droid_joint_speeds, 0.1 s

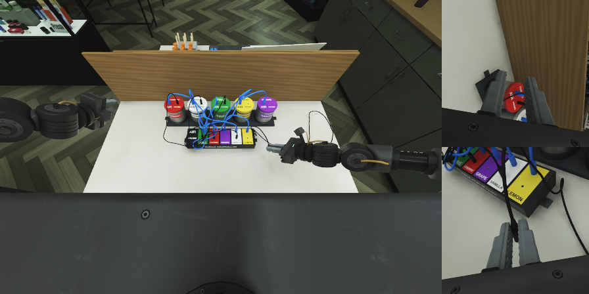R joints 56 67 -106 124 0 -16 -115, 415 -224 111, 45 64 -62, 76 -64 -11, 9. L joints 71 82 -87 132 -29 -45 -3, 516 420 269, 81 -1 -59, 54 -41 74, 25. Torso joints 828. Base. Head 0 63. Camera 113 0 704, 46 0 -89, 0 -100 0

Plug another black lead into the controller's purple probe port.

[-0.79, -0.71, 0.26, -0.01, 1.42, -0.61, -0.73, 1.00, 0.00, 0.00, 0.00, 0.00, 0.01, 0.00, -0.01, 0.78, 0.001, 0.000, 0.000, 0.00, 0.00, 0.00]
